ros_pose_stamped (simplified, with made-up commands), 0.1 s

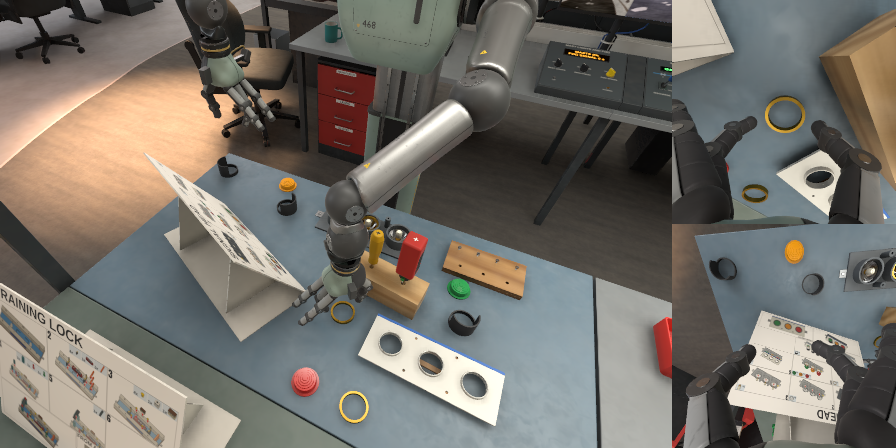R 442 -277 316, 0 0 -100, 0 100 0, 65, tips 0 -42 145, 23 102 129, 0 40 147, -23 102 129. L 635 122 46, -1 -1 -100, -71 71 0, 63, tips 0 42 145, 23 -103 129, 0 -39 147, -23 -101 130. Base. Camera 1024 277 759, -62 -28 -73, -44 90 2
right_pose: {position: {x: 0.4420, y: -0.2775, z: 0.3164}, orientation: {x: -0.002, y: 1.000, z: 0.002, w: 0.002}}
right_gripper: {position: 0.0648}
right_thumb: {thumb_x: 0.0000, thumb_y: -0.0424, thumb_z: 0.1450}
right_index: {index_x: 0.0230, index_y: 0.1021, index_z: 0.1292}
right_middle: {middle_x: 0.0000, middle_y: 0.0401, middle_z: 0.1466}
right_ring: {ring_x: -0.0230, ring_y: 0.1021, ring_z: 0.1292}
left_pose: {position: {x: 0.6354, y: 0.1216, z: 0.0458}, orientation: {x: 0.384, y: -0.923, z: 0.003, w: 0.006}}
left_gripper: {position: 0.0633}
left_thumb: {thumb_x: 0.0000, thumb_y: 0.0416, thumb_z: 0.1449}
left_index: {index_x: 0.0230, index_y: -0.1029, index_z: 0.1290}
left_middle: {middle_x: 0.0000, middle_y: -0.0394, middle_z: 0.1469}
left_ring: {ring_x: -0.0230, ring_y: -0.1013, ring_z: 0.1304}
base: {forward: 0.0000, left: 0.0000, turn_left: 0.000}

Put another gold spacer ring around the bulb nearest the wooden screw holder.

right_pose: {position: {x: 0.4420, y: -0.2776, z: 0.3165}, orientation: {x: -0.002, y: 1.000, z: 0.002, w: 0.002}}
right_gripper: {position: 0.0647}
right_thumb: {thumb_x: 0.0000, thumb_y: -0.0419, thumb_z: 0.1450}
right_index: {index_x: 0.0230, index_y: 0.1024, index_z: 0.1290}
right_middle: {middle_x: 0.0000, middle_y: 0.0400, middle_z: 0.1463}
right_ring: {ring_x: -0.0230, ring_y: 0.1024, ring_z: 0.1290}
left_pose: {position: {x: 0.6358, y: 0.1226, z: 0.0428}, orientation: {x: 0.384, y: -0.923, z: 0.003, w: 0.006}}
left_gripper: {position: 0.0636}
left_thumb: {thumb_x: 0.0000, thumb_y: 0.0412, thumb_z: 0.1449}
left_index: {index_x: 0.0230, index_y: -0.1028, index_z: 0.1291}
left_middle: {middle_x: 0.0000, middle_y: -0.0398, middle_z: 0.1469}
left_ring: {ring_x: -0.0230, ring_y: -0.1028, ring_z: 0.1288}
base: {forward: -0.0001, left: -0.0001, turn_left: 0.000}
